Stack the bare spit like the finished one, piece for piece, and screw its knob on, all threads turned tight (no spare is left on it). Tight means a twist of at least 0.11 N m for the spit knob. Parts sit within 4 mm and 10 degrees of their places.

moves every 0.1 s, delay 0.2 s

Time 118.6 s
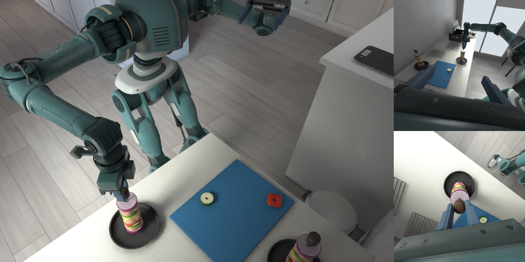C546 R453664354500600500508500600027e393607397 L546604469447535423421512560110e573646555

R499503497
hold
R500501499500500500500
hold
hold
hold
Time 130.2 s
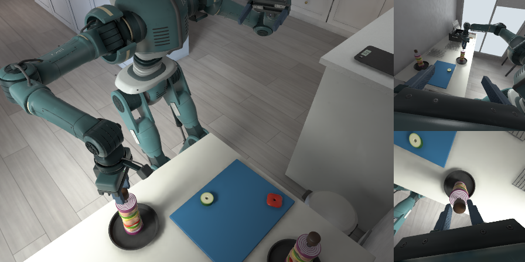C546 R453665353500600500496500400036e393608397 L546604469447535423421512560110e573646555

R499500500500448500500
R500500500500447500500
R500500500500448500500e501497500
R500500500500448500500
R501499500500448499500
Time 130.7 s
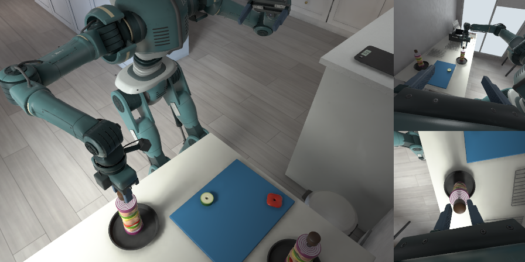C546 R453665353500600500581500442036e392609397 L546604469447535423421512560110e573646555

R500500500500447500500
R500500500500448500500
R500500500500455500500
R499500500500465500500
R500500500500478500500
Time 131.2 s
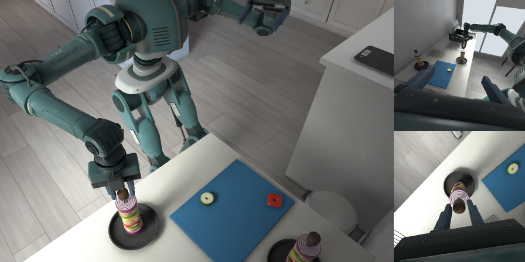C546 R453665353500600500594500534036e392609397 L546604469447535423421512560110e573646555

R500500500500491500500
hold
R500500500500500500464
hold
hold
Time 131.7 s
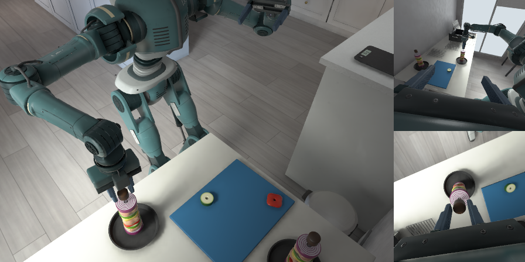C546 R453665353500600500581500558036e392609397 L546604469447535423421512560110e573646555

hold
hold
R500500500500507500500
R500500500500518500500
R500500500500531500500e501496500
R500500500500543500500
